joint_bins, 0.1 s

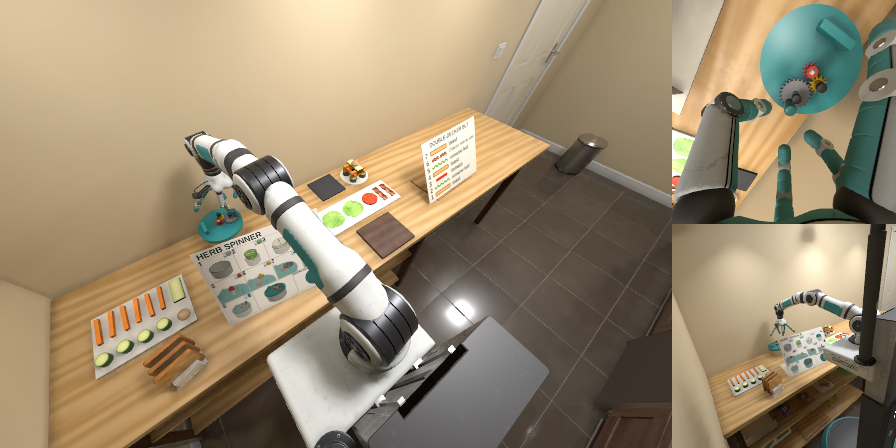R joints -8 62 47 0 71 33, 780 104 1053, 0 0 -100, 91 -42 0, 56, tips 0 -37 147, 112 -36 130, 20 28 147, -20 29 148, -110 -36 132. Torso joints 800. Base. Camera 6 144 1740, 50 -36 -79, -59 -81 0

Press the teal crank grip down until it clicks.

128 116 145 128 123 128 98 128 128 128 128 128 128 128 128 128 128 128 128 128 128 128 128 128 128 128
